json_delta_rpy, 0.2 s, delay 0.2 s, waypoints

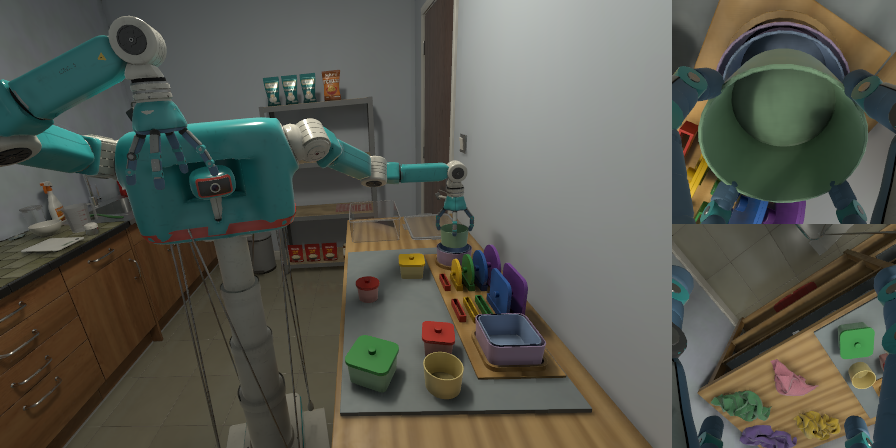R 354 0 1386, 0 0 -100, 0 100 0, 126, tips 0 -73 123, 72 0 123, 0 72 123, -72 0 123. L -101 788 1005, 0 1 -100, -89 45 0, 93, tips 0 53 123, 54 0 123, 0 -54 123, -53 0 124. Base. Camera 1001 215 1485, -93 11 -34, 15 99 -9

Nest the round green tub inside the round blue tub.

{"right": {"position": {"x": 0.7, "y": -0.1, "z": -0.7}, "thumb": {"thumb_x": 0.0, "thumb_y": 0.1, "thumb_z": 0.0}}, "left": {"position": {"x": 0.0, "y": 0.0, "z": -45.0}, "rotation": {"roll": -0.4, "pitch": -0.6, "yaw": -0.1}, "grip": 0.63, "thumb": {"thumb_x": 0.0, "thumb_y": -10.0, "thumb_z": -0.2}, "index": {"index_x": -17.1, "index_y": 0.0, "index_z": -0.4}, "middle": {"middle_x": 0.0, "middle_y": 18.0, "middle_z": -0.5}, "ring": {"ring_x": 16.0, "ring_y": 0.0, "ring_z": -0.4}}, "base": {"forward": -0.6, "left": 0.0, "turn_left": 0.0}}
